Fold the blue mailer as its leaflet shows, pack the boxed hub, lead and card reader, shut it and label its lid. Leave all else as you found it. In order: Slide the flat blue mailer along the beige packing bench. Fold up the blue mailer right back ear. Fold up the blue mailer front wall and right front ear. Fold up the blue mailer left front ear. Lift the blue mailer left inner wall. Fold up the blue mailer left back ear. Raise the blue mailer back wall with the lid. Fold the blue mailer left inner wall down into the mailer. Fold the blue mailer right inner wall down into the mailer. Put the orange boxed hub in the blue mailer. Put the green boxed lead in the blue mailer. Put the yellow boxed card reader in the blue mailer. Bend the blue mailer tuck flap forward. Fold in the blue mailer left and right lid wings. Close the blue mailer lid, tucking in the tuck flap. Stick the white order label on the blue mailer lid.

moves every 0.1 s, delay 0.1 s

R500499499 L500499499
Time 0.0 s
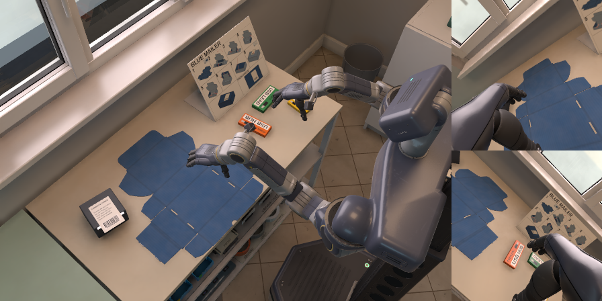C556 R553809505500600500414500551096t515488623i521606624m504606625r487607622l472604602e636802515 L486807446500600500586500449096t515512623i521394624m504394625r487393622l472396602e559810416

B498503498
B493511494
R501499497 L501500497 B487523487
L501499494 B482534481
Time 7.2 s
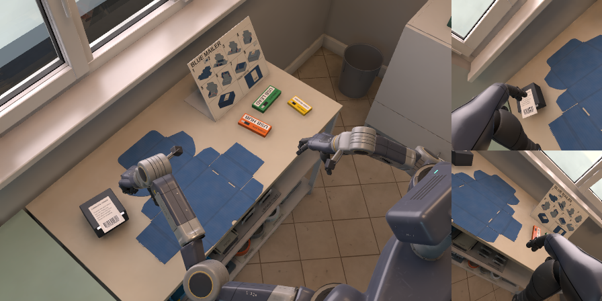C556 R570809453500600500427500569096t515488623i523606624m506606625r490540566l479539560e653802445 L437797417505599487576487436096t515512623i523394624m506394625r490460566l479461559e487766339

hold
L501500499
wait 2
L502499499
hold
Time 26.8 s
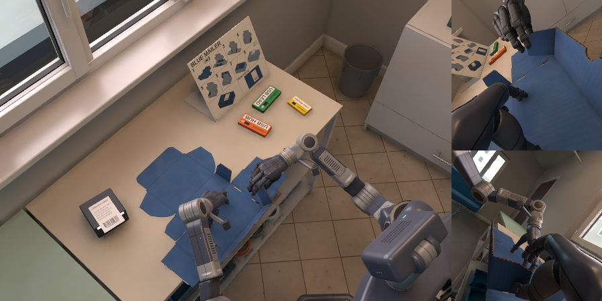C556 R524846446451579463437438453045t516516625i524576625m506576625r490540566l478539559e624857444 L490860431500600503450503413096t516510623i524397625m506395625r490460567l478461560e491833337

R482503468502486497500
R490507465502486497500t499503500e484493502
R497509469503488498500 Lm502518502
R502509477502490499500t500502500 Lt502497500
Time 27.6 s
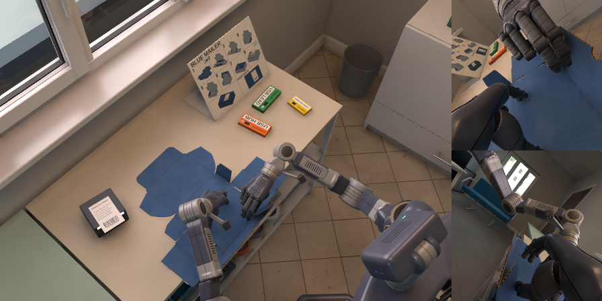C556 R519850427467583456450445433042t514519624i524576625m506576625r490540566l478539559e613852446 L490860431500600503450502413096t516509623i524397625m506395625r490460567l478461560e491833337

R498486540 L501499495
R511490542t501499500 L500491496t499500501
R520492536t500497500i500502500m500502500e507485511 L500480493t497500501i500503500m499511499
R521488526e509487510 L501468487t497501500m499495499
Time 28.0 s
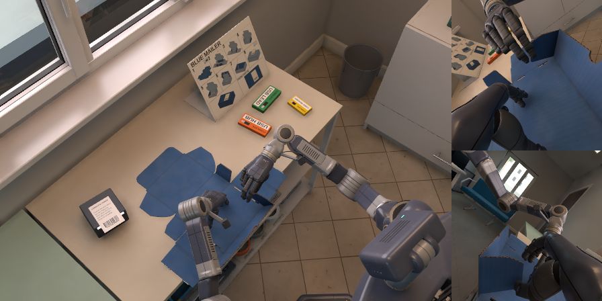C556 R522845445467583455450444434043t515518624i524576625m506576625r490540566l478539559e611844452 L490855429500600500450499413086t516507624i524398626m508415627r490460567l478461560e490830338

R517484516t500495500i500504500m500504500 L501463481502498499500t499497500i500504500m499490499
R510478509502500499500 L499463479508496497500m499489499
R500476501504501496500t500494500i500505500m500505500 L497466475511494496500i500501500m499497499r500500499
R491478492507503493500i500504500m500504500 L496470470512493495500t500493502i500503501m499504500l501500499e497511466
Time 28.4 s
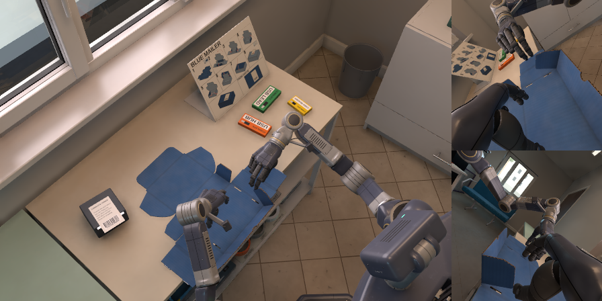C556 R526836451468585458448448433053t515513624i524581625m506581625r490540566l478539559e612838456 L490840421502600510455510411086t516504624i524402626m507405625r490460566l478461560e488830329

R484483486509504492500t500494500i500506500m500506500 L496477465513494495500t499496500i500503500m500503500e501517462
R481489483509505492500 L494486461513494495500t499496500i500504500e507525461
R479495481509505492500t500494500i500506500m500506500 L493493459512494495500t500500499m500503500e512529462
R479500481509504492500 L493497458512494495500t500498500i500503500
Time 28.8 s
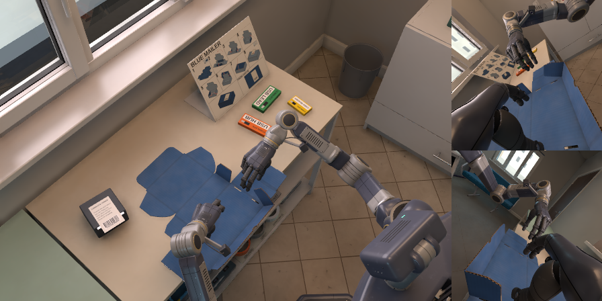C556 R520831445476592470439462431064t515508624i524586626m506586625r490540566l478539559e608832457 L488833407507596527464528411077t515499625i524406626m506408625r490460566l479461559e489836316

R480506483509504492500t500494500i500506500m500506500 L493498457512494495500t500497500i500503500m500505500
R482513485509504492500m500504500 L494499457512494495500t500496500i500503500
R486519489509504491500t500494500i500505500m500505500e488490498 L501503461512494496500i500503500m500505500
R489523492509504492500 L513510467512494495500t500497500i500503500
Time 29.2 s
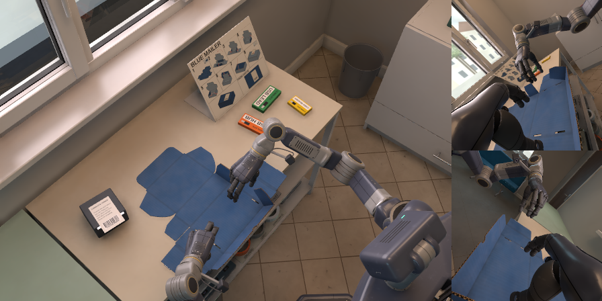C556 R511836439487598485431480430077t515501624i524593626m506593626r490540566l478539559e601826457 L485832389510588546475547415070t515496625i524409626m506413625r490460566l479461559e499851301

R492525495509504492500t500494500i500505500m500506500 L524515478512494495500t500497500i500509500m500505500
R493526496509504492500m500504500 L533519490512495495500t500497500i500503500m500504500
R493525496508504494500t500495500i500505500m500506500 L535521500510496496500t500491500i500504500m500505500
R493526496504502497500 L533522508506497498500t500496500i500504500m500504500
